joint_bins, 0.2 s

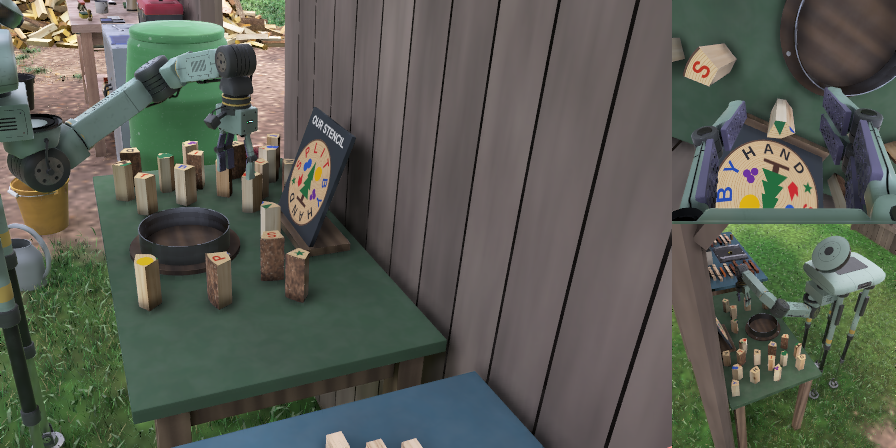R joints -21 116 73 91 63 105 77, 639 -247 233, -1 0 -100, -42 91 1, 71. Torso joints 585. Base. Camera 232 -1570 775, 40 80 -44, 90 -43 4

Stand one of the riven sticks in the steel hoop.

125 123 143 119 137 118 103 135 128 128 128 128
